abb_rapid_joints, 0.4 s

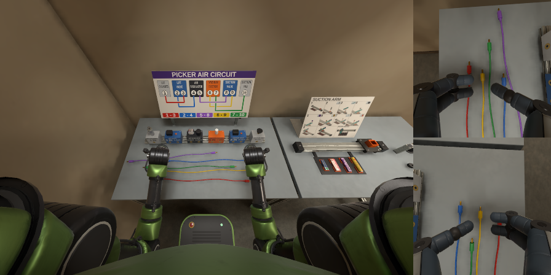R joints -5 -13 127 -17 -76 168, 429 -275 137, -2 -40 -92, -99 -12 7, 26, tips 0 -22 129, 12 21 131, -12 21 131. L joints -5 -13 127 -17 -76 168, 426 277 137, -2 40 -92, 99 -11 -7, 26, tips 0 22 130, 12 -21 131, -12 -21 131. Torso joints 723. Base. Head 0 56. Camera 104 0 867, 56 0 -83, 0 -100 0
T_ROB_R: MoveAbsJ [-5.2,-12.7,126.9,-16.9,-76.0,167.6], vmax, fine, tool0;
T_ROB_R: g_MoveTo 25.8;
T_ROB_R: Set_thumb [0.0,-22.1,129.4];
T_ROB_R: Set_index [11.5,20.8,130.6];
T_ROB_R: Set_middle [-11.5,20.8,130.6];
T_ROB_L: MoveAbsJ [-4.9,-13.0,127.3,-16.8,-76.2,167.5], vmax, fine, tool0;
T_ROB_L: g_MoveTo 26.3;
T_ROB_L: Set_thumb [0.0,22.5,129.6];
T_ROB_L: Set_index [11.5,-21.0,130.9];
T_ROB_L: Set_middle [-11.5,-21.0,130.9];
Set_torso [723.0];
Set_base [0.0,0.0,0.0];
Set_head [0.0,55.6];

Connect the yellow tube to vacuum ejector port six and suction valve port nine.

T_ROB_R: MoveAbsJ [-5.1,-12.7,126.8,-16.9,-75.9,167.6], vmax, fine, tool0;
T_ROB_R: g_MoveTo 26.3;
T_ROB_R: Set_thumb [0.0,-22.6,129.3];
T_ROB_R: Set_index [11.5,21.7,130.2];
T_ROB_R: Set_middle [-11.5,21.7,130.2];
T_ROB_L: MoveAbsJ [-4.9,-13.0,127.2,-16.8,-76.1,167.5], vmax, fine, tool0;
T_ROB_L: g_MoveTo 26.5;
T_ROB_L: Set_thumb [0.0,22.7,129.7];
T_ROB_L: Set_index [11.5,-21.2,131.0];
T_ROB_L: Set_middle [-11.5,-21.2,131.0];
Set_torso [680.5];
